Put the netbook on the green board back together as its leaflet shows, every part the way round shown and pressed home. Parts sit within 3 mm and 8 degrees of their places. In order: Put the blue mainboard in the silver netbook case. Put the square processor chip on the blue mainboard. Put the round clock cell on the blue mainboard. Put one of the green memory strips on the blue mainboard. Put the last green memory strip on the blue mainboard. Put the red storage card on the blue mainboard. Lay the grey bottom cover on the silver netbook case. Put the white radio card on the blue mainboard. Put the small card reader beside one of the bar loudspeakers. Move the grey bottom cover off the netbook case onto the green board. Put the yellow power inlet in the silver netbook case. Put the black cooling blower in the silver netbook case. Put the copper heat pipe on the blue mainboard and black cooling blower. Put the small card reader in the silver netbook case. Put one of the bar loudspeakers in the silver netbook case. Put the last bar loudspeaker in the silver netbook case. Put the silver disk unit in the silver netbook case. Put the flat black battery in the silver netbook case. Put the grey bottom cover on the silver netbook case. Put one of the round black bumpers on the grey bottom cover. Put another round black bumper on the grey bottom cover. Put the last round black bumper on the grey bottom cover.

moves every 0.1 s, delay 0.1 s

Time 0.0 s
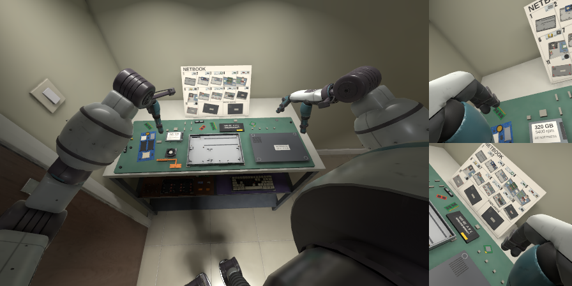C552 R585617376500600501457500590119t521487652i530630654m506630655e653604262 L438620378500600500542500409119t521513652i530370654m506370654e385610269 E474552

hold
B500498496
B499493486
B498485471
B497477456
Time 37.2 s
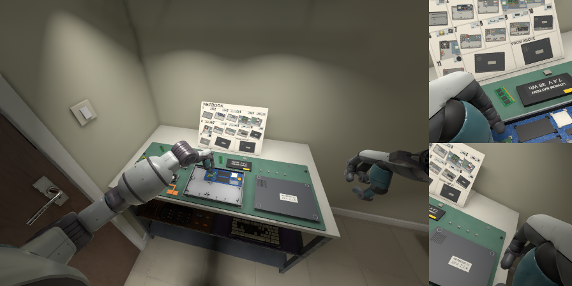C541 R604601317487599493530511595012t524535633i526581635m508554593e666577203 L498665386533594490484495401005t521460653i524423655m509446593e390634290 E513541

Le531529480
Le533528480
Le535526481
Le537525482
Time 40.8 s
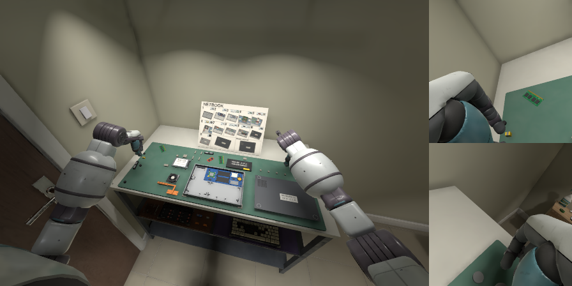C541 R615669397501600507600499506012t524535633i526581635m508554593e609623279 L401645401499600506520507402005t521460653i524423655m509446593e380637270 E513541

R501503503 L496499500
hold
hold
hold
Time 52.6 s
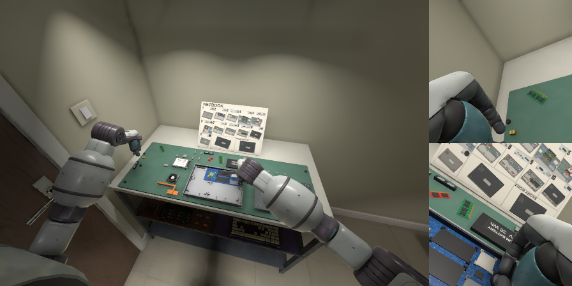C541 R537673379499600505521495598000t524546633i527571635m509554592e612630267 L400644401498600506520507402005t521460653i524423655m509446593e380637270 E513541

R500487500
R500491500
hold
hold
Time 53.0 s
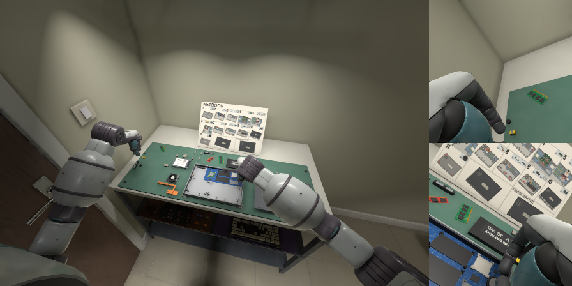C541 R537669379499600506521495598000t524546633i527571635m509554593e613629268 L400644401498600506520507402005t521460653i524423655m509446593e380637270 E513541

hold
R500493500 L501501503500496499500
R501485499e504494505 L502502507500491499500t500501500
R507476497e509490504 L504504511500485498500
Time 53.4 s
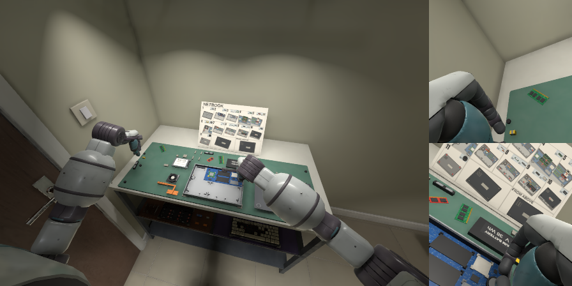C541 R537666379500600506521494598000t524546633i527571635m509554593e614628269 L400645402499600506526506404005t521460653i524423655m509446593e382638272 E513541

R515473494e515488499 L506505515500481497500
R528472488e525487490 L508508519501475496500
R539473482500501500500e533485482 L509509522501470496500
R547478477e538483473 L511512524502467496500
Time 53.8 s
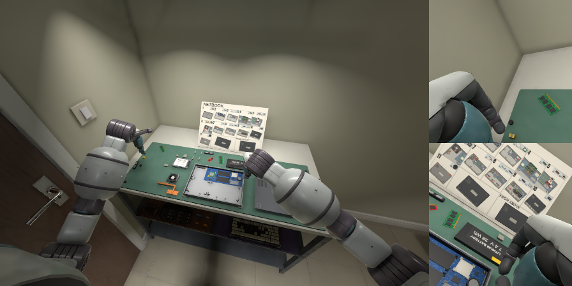C541 R547655374500600506522494597000t524546633i527571635m509554593e623623265 L403648409503600507556504417006t521461653i524423655m509446593e395642281 E513541

R550481476e539481468 L511511525502466497500
R552486476e540479464 L511513525503466497500
R552490475499500499500e539478462 L510515525503466497500
R552490475e537475461 L511515525504465498500
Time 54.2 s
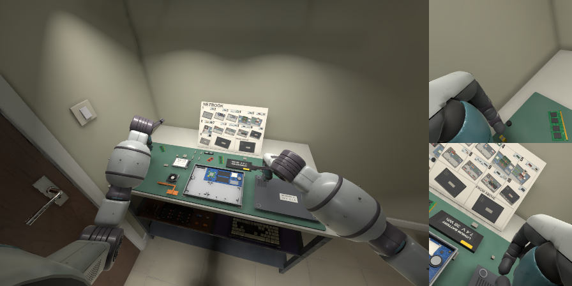C541 R567649364500600506522494597000t524546633i527571635m509554593e639615250 L407653420505599512588501452006t521461653i524423655m509446593e414643294 E513541

R552491475e536472459 L511513525504465498500
R552494475500501500500e534471457 L512516525505466499500
R550494476e530469458 L511516525505466500500
R543495479 L511517525505466500500
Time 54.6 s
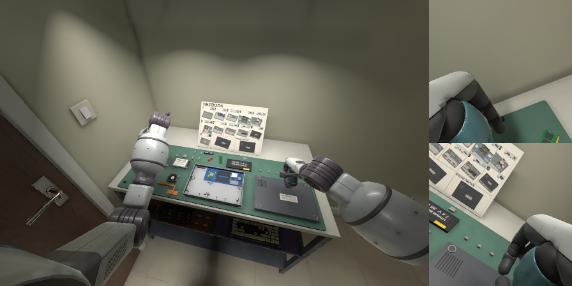C541 R588646353501600507523493597000t524546633i527571635m509554593e652603233 L411659430501598520600499498006t521461653i523423655m509446593e433638308 E513541

R536495484 L511515524505467501500
R527498488 L510516520504472501500
R519499491 L508513517503477501500
R509499495 L506509513503482501500
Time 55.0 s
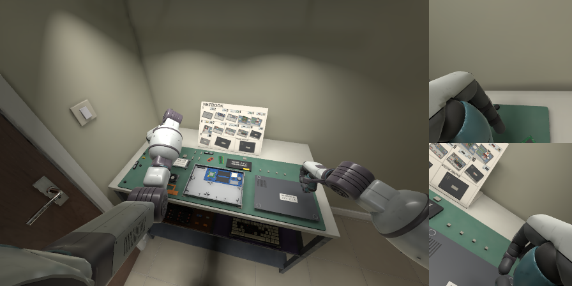C541 R599645348501600506523494597000t524546633i527571635m509554593e658595223 L415665439492597524593498537006t521461653i523423655m509446593e446626322 E513541

L504506509502487501500
R500499500500500499500 L502504504
hold
L500500500500500500500
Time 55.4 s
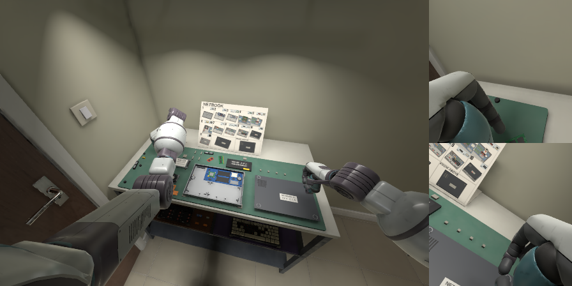C541 R600645347502600506523493597000t524546633i527571635m509554593e659594222 L416667441488596525588498548006t521461653i523423655m509446593e449621326 E513541

hold
hold
L499504502
L498509504
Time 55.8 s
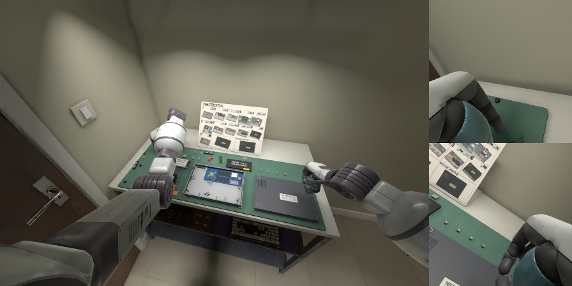C541 R600644347502600506523493597000t524546633i527571635m509554593e659594222 L416667441488596525588498548006t521461653i523423655m509446593e449621327 E513541

L496512506
L497514506
L498513504
L499511502
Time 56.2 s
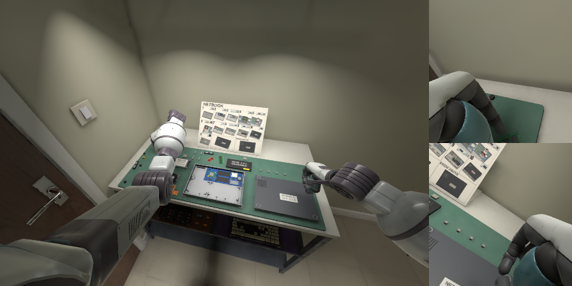C541 R600644347502600506523493597000t524546633i527571635m509554593e659594222 L415672443488596525588498548006t521461653i523423655m509446593e448618329 E513541

L499507501
L500505500
hold
hold
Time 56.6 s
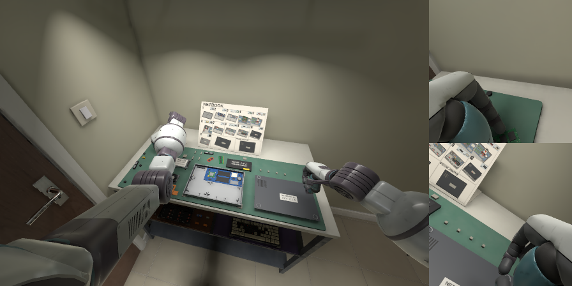C541 R600644347502600506523493597000t524546633i527571635m509554593e659594222 L414674444488596525588498548006t521461653i523423655m509446593e448618329 E513541

hold
L500501500
L500502500
Li500499500
hold
L500503500
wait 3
Lt500496500i500503500
L500502500t500495500i500505500
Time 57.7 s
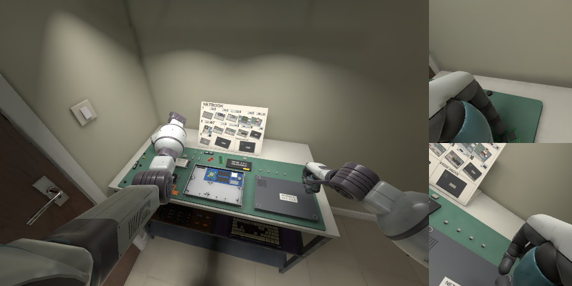C541 R600645348502600506523493597000t524546633i527571635m509554593e659594223 L414675444488596525588498548006t521461653i524423655m509446593e448618329 E513541

Lt500494500
Lt500493500i501506500
Lt500493499i501505500
Lt500492499i501506500
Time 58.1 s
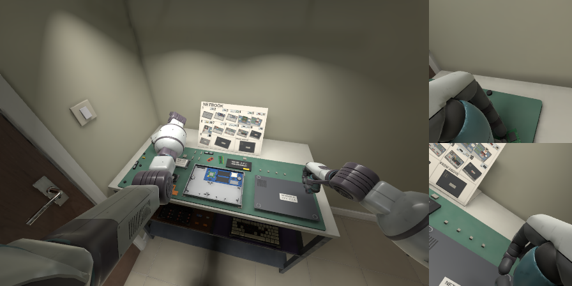C541 R600645348502600506523493597000t524546633i527571635m509554593e659594223 L415674444489596525588498548000t522457654i524430655m509446593e448618329 E513541

Lt500491499i500501500
L499502501t499496499i500502499
Lt500493497i501506498m500500499
Lt500491496i501510497m500501496
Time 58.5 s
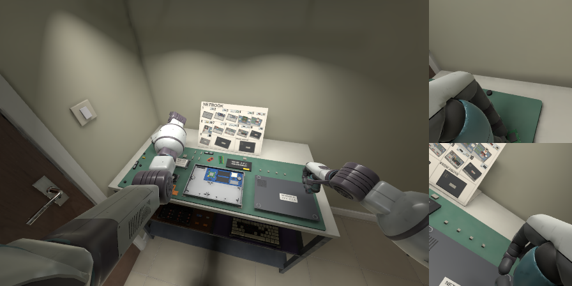C541 R600645347502600506523493597000t524546633i527571635m509554593e659594223 L415674444489596525588498548000t521455654i524430656m509446593e448618329 E513541

hold
Lm500500496
L499499500m500500496
L500495500m500500496
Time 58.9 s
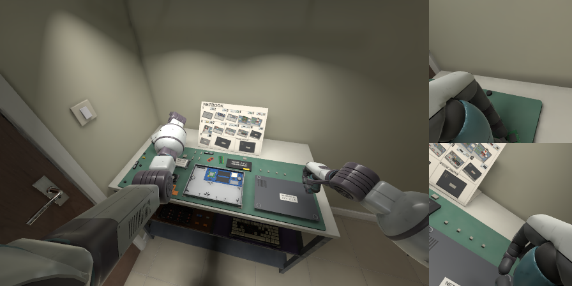C541 R600644347502600506523493597000t524546633i527571635m509554593e659594222 L415674444488596525588498548000t521456654i524431656m509446587e448618329 E513541

L501486499500501500500t501491498i501508498m500500496
L505479497500503500500t501493498i501506498m500500496
L515477491500509500500t501494499i501505498m500499498
L527480485500516500500i501506498m500499500
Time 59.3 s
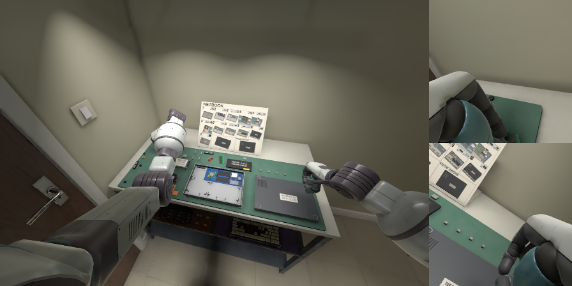C541 R600644347502600506523493597000t524546633i527571635m509554593e659594222 L417667443490596526590498543000t520456654i524431656m509446583e449622326 E513541

L537484478500522500500t501493498
L541486476501526500500t502492498i501507498
L544490475501528500500t501491498i501508498m500500499
L544493475501528499500t502491497i502509497m500499498e494532460
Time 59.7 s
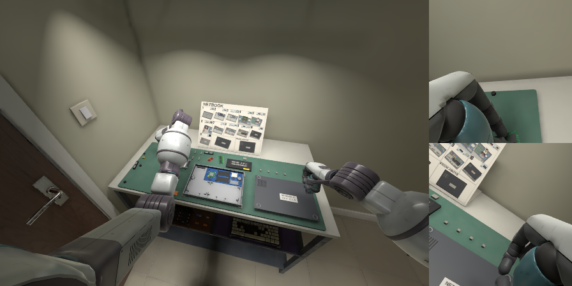C541 R600644347502600506523493597000t524546633i527571635m509554593e659594222 L433661434499596529599498510000t520455654i524430656m509445583e450638310 E513541

L544495475501528499500m500499497
L544496475501529499500t502491497i501509497m500499497e488524465
L545497475500529499500e472518471
L544498475500529499500e462512476
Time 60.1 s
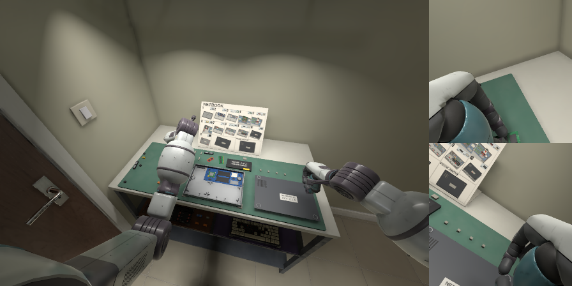C541 R600644347502600506523493597000t524546633i527571635m509554593e659594222 L452658423511595528596497471000t520456654i524431656m509444580e444647296 E513541

L544500476500529498500e468510478
L545501476500529497500e480510477
L546501475500529497500e486509479
L545500476500529498500e486507482
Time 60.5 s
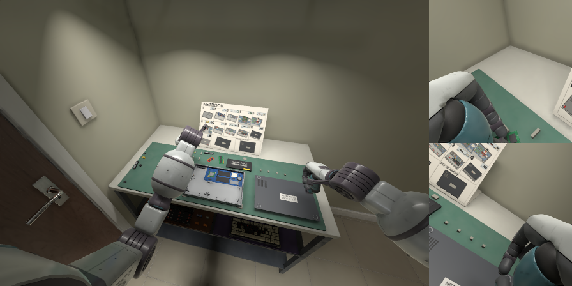C541 R600644347502600506523493597000t524546633i527571635m509554593e659594222 L471658413522595522577497436000t520456654i524431656m509444579e434651287 E513541

L545501476500529498500e487505485
L545503477500529498500e487504488
L545504477500529497500e487502491
L546505477499529497500
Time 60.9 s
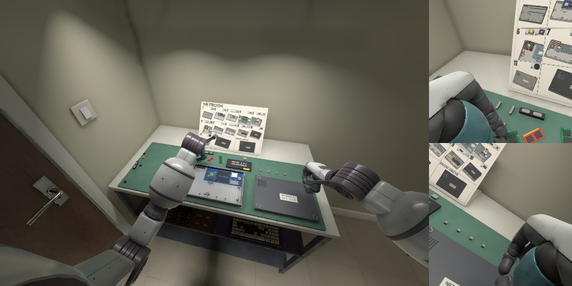C541 R600644347502600506523493597000t524546633i527571635m509554593e659594222 L489659403530595511546496411000t520456654i524431656m509444579e429653283 E513541

L546505477499529497500
L545507477499529498500
L542510478500527498500
L538512481500524498500
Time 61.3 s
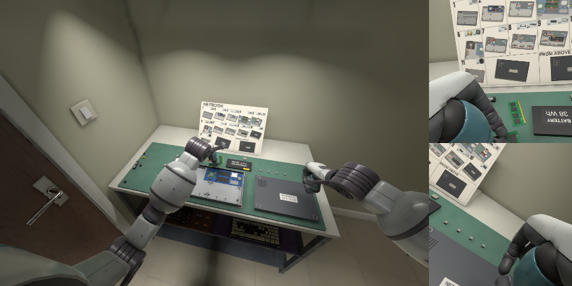C541 R600644347502600506523493597000t524546633i527571635m509554593e659594222 L508661393533594498508495400000t520456654i524431656m509444579e426652282 E513541

L528516486499518498500
L517518492499511498500
L507518496
L502514499
